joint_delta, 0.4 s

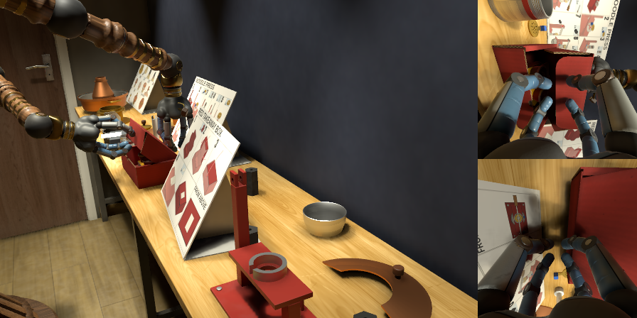R joints -3 63 -93 30 79 -66 -100, 800 7 80, -1 0 -100, -71 70 1, 27, tips 0 -23 179, 24 1 179, 1 23 179, -23 0 179. L joints 53 32 -128 97 -48 -71 -38, 630 21 128, 94 1 -34, 23 71 66, 46, tips 0 37 176, 29 0 175, 0 -29 175, -39 0 176. Torso joints 530. Base. Camera 347 -1494 566, 39 86 -34, 90 -44 -6

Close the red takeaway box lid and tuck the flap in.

R505496493512492507513506t500500500i503501501m500506502r500500500 L514509560595729472335513t500504503i511500504m500489504r499500503 B500500500
